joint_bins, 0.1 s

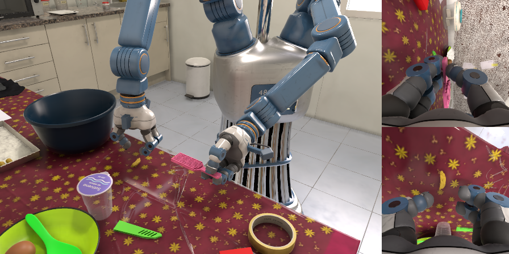R joints 32 47 -8 84 -17 34 -90, 460 -490 62, 6 -4 -100, 42 91 -1, 34, tips 0 -29 108, 15 27 109, -15 28 109. L joints -9 102 38 56 -24 -27 134, 622 -314 88, 68 -70 -23, 15 -17 97, 0, tips 0 11 116, 15 -10 120, -15 -10 120. Torso joints 128. Camera 1105 -419 466, -87 10 -48, 12 99 -1

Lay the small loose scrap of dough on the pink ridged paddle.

128 129 128 129 128 127 129 77 128 128 128 128 128 128 128 128 128 128 128 128 128 128 128 128 1 128 128 128 128 128 128 128 129 127 128
